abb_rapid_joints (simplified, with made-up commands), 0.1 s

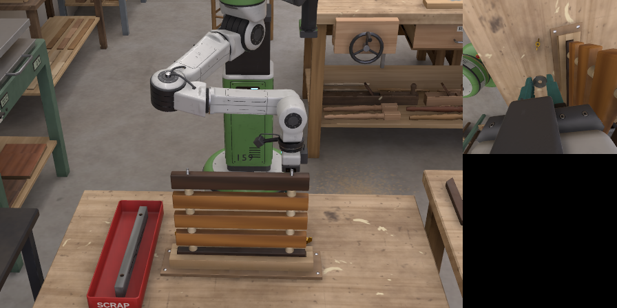R joints 37 83 -101 130 77 -86 5, 722 144 945, 0 0 -100, 100 0 0, 28. Torso joints 452. Base. Camera 2206 86 1967, -85 -6 -53, -6 100 -2
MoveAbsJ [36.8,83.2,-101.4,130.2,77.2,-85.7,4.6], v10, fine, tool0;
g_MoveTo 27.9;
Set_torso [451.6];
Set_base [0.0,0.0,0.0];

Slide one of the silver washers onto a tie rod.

MoveAbsJ [36.8,87.4,-95.1,131.6,84.6,-87.8,5.1], v300, fine, tool0;
g_MoveTo 0.0;
Set_torso [456.6];
Set_base [0.1,-0.2,0.0];
